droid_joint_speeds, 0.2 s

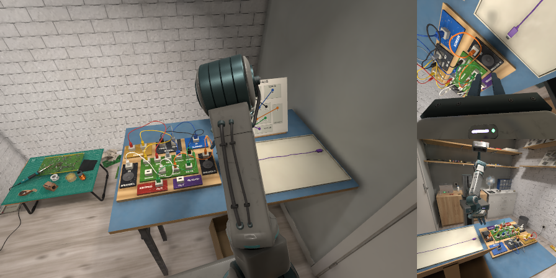R joints -6 35 -30 106 51 56 -4, 562 -68 947, 13 36 -92, -75 -58 -33, 23. Torso joints 534. Base. Head -16 43. Camera 3 127 1551, 70 -20 -68, -28 -96 0

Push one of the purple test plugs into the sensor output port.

[0.35, 0.28, 0.02, -0.30, 0.12, 0.56, 0.34, 0.79, 0.000, 0.000, 0.000, 0.00, 0.00, 0.00]
